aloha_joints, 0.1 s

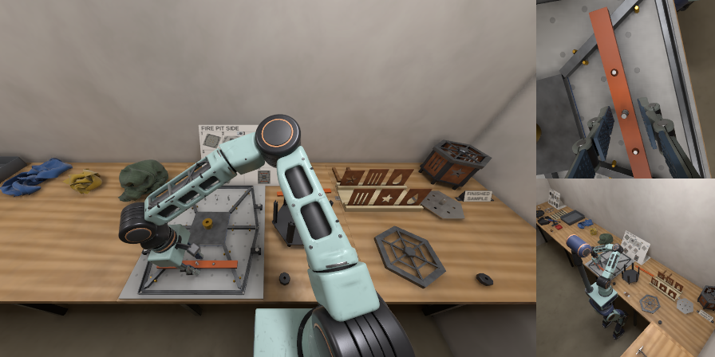R joints -14 62 74 111 -69 76 26, 243 376 899, 8 -14 -99, -100 -1 -8, 38. Torso joints 371. Base. Camera 3 135 1512, 73 0 -69, 0 -100 0
[-0.244, 1.090, 1.283, 1.936, -1.198, 1.325, 0.459, 0.28, 0.371, 0.000, 0.000, 0.000]

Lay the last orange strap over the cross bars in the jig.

[-0.219, 1.072, 1.328, 1.932, -1.173, 1.361, 0.440, 0.28, 0.370, 0.000, 0.000, 0.000]
